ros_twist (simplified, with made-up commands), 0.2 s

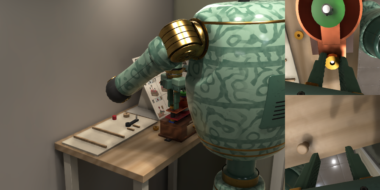R 464 -334 111, 1 0 -100, 31 -95 1, 46. L 337 49 141, 0 0 -100, -99 -10 0, 23. Base. Camera -888 939 697, 81 -49 -32, -52 -85 0

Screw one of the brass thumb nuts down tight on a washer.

right_twist: {linear: {x: 0.000, y: 0.000, z: 0.000}, angular: {x: 0.00, y: 0.00, z: 0.00}}
right_gripper: {position: 0.046}
left_twist: {linear: {x: 0.001, y: 0.003, z: 0.000}, angular: {x: 0.04, y: -0.01, z: -1.99}}
left_gripper: {position: 0.000}
cmd_vel: {linear: {x: 0.000, y: 0.000}, angular: {z: 0.00}}
